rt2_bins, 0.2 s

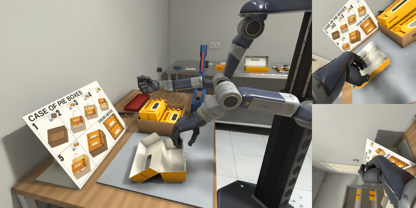R 607 -362 269, 49 72 50, 87 -44 -23, 0, tips 35 65 102, 20 42 64, 6 40 64, -10 37 59, -22 37 55. L 585 -3 116, 2 -5 -100, -75 66 -4, 22, tips 15 -29 124, 21 -66 126, 5 -66 126, -13 -66 122, -27 -67 110. Base. Camera 918 470 514, -39 -84 -39, -90 43 -2

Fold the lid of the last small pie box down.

0 128 128 128 128 128 128 255 128 128 128 128 128 128 128 128 128 128 128 128 128 128 128 129 128 114 128 128 128 197 128 128 128 128 128 128 128 128 128 128 128 128 128 128 128 128 128 128
